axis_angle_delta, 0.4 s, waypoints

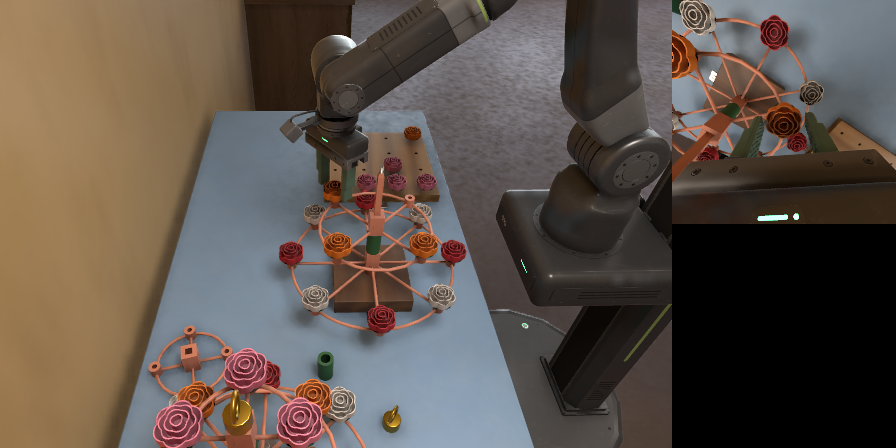R 535 -21 189, 0 0 -100, 62 -79 0, 52. Base. Camera 571 662 727, -4 -73 -68, -100 4 2

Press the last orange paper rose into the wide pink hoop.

position: -3.2 -5.8 0.5
base: 0.0 0.0 0.0
